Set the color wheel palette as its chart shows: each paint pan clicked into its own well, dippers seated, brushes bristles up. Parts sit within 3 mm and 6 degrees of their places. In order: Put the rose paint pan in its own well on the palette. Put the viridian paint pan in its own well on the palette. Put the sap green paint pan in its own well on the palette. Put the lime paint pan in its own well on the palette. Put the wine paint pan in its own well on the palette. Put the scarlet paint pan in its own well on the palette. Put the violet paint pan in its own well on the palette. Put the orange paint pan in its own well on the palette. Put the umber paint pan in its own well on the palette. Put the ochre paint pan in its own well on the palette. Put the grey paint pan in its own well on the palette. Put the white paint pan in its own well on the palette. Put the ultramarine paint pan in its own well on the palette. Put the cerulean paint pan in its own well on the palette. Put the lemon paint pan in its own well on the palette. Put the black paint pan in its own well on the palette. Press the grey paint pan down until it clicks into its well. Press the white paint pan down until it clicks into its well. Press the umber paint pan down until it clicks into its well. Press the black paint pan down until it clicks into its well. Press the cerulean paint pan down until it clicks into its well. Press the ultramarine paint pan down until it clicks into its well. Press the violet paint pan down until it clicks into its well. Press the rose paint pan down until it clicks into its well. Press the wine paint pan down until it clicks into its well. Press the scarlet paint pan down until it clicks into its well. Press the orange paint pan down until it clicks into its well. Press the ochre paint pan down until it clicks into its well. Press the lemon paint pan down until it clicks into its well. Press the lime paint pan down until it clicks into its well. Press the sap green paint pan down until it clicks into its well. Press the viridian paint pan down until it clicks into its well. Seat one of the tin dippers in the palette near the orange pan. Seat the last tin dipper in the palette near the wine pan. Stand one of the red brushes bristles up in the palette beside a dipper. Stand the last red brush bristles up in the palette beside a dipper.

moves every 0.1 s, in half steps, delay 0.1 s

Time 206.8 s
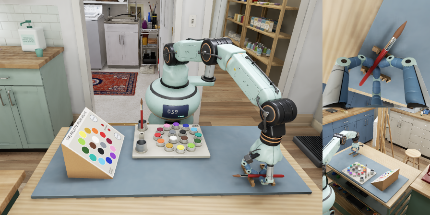C527 R589639395500600500495500600012t500485632i511508631m489507631e556550472

R439466530501506524500
R428464536499506532500
R424468540501508536500i499498499m501498499
R421468541501508538500t500503498
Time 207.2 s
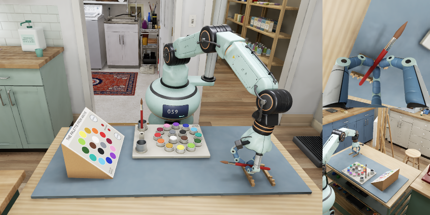C527 R576631401483599500499500600012t500485633i511508631m488507632e555538476

R420470539503508539500
R420470539503508539500
R417472541503508539500
R417472541505508539500
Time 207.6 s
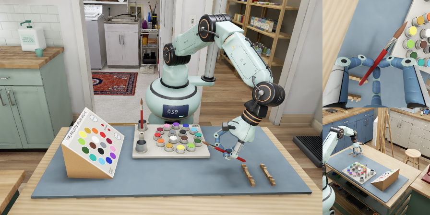C527 R558625410457590502505500600012t500485632i511508631m488507632e553530480

R418474539505510539500
R420476539505510539500
R420476539505508539500
R417476541506508539500
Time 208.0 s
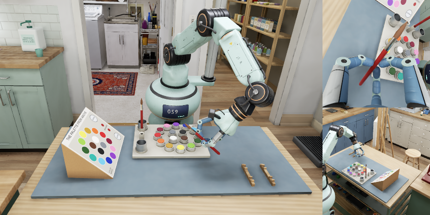C527 R539618419434575508511500599012t500485632i511508631m488507632e551526482

R415476540507508537500
R415478540507508537500
R417480541507510537500
R418480539509510538500
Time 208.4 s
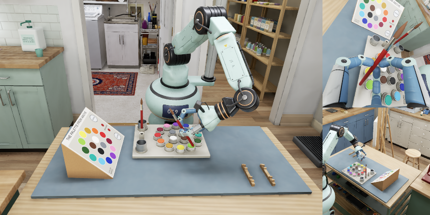C527 R523613426419556514516500599012t500485632i511508631m488507632e548524482

R416480538509508538500
R415482540509508538500
R415484540509508536500
R420488537509508534500
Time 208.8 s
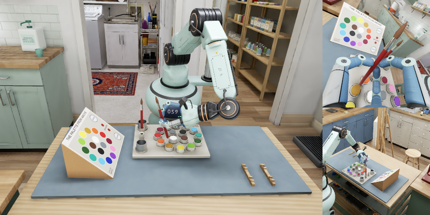C527 R504608435407531522523500597012t500485632i511508631m488507632e543526479

R426492536509508534500
R443498528508506525500
R465504517506504517500
R483506508t500502499i500498500m500498500
